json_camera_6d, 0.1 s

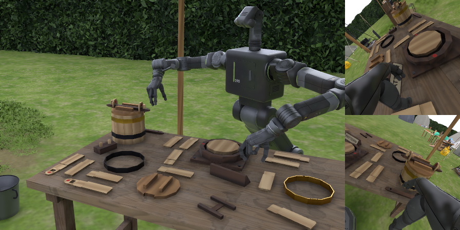R -71 -79 1828, 23 96 16, -51 26 -82, 96, tips 15 -12 123, 23 106 124, 6 107 125, -10 40 66, -22 39 60. L 327 171 1300, -1 94 35, 96 11 -26, 54, tips 15 -13 124, 24 -82 126, 6 -81 125, -10 -40 66, -21 -39 60. Base. Camera 638, 0 -95 -31
{"right": {"position": [-0.071, -0.079, 1.828], "rotation": [0.828, -0.114, -0.548, -0.509, 0.258, -0.822], "gripper": 0.096, "thumb": [0.015, -0.012, 0.123], "index": [0.023, 0.106, 0.124], "middle": [0.006, 0.107, 0.125], "ring": [-0.010, 0.040, 0.066], "little": [-0.022, 0.039, 0.060]}, "left": {"position": [0.327, 0.171, 1.300], "rotation": [0.285, -0.336, 0.898, 0.958, 0.113, -0.263], "gripper": 0.054, "thumb": [0.015, -0.013, 0.124], "index": [0.024, -0.082, 0.126], "middle": [0.006, -0.081, 0.125], "ring": [-0.010, -0.040, 0.066], "little": [-0.021, -0.039, 0.060]}, "base": [0.000, 0.000, 0.000]}

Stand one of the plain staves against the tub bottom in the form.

{"right": {"position": [-0.071, -0.079, 1.829], "rotation": [0.828, -0.115, -0.549, -0.509, 0.258, -0.822], "gripper": 0.096, "thumb": [0.015, -0.012, 0.123], "index": [0.023, 0.106, 0.124], "middle": [0.006, 0.106, 0.125], "ring": [-0.010, 0.040, 0.066], "little": [-0.021, 0.039, 0.059]}, "left": {"position": [0.339, 0.174, 1.287], "rotation": [0.310, -0.318, 0.896, 0.951, 0.112, -0.290], "gripper": 0.054, "thumb": [0.015, -0.013, 0.124], "index": [0.024, -0.081, 0.126], "middle": [0.006, -0.081, 0.125], "ring": [-0.011, -0.040, 0.066], "little": [-0.021, -0.039, 0.060]}, "base": [0.000, 0.000, -0.001]}
